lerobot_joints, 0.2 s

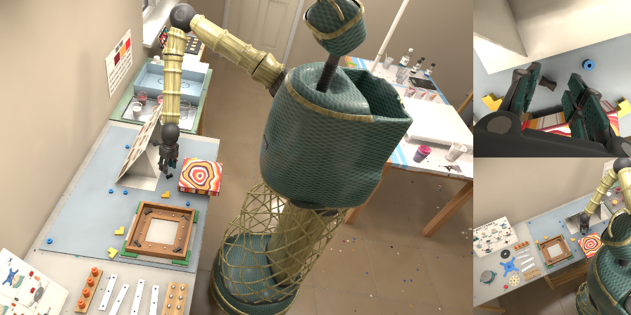R joints 113 33 22 122 72 36 -44, 556 -247 873, 3 -4 -100, -74 -67 0, 45. Torso joints 821. Base. Camera 626 905 2067, -25 -69 -68, -97 19 16
{"j1.pos": 112.8, "j2.pos": 33.0, "j3.pos": 21.7, "j4.pos": 122.4, "j5.pos": 71.7, "j6.pos": 35.7, "j7.pos": -43.9, "grip.pos": 40, "t1.pos": 820.6, "forward.pos": 0.0, "left.pos": 0.0, "turn_left.pos": 0.0}

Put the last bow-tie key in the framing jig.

{"j1.pos": 111.6, "j2.pos": 34.2, "j3.pos": 23.1, "j4.pos": 122.1, "j5.pos": 71.7, "j6.pos": 37.8, "j7.pos": -35.3, "grip.pos": 40, "t1.pos": 819.0, "forward.pos": 0.0, "left.pos": 0.0, "turn_left.pos": 0.0}
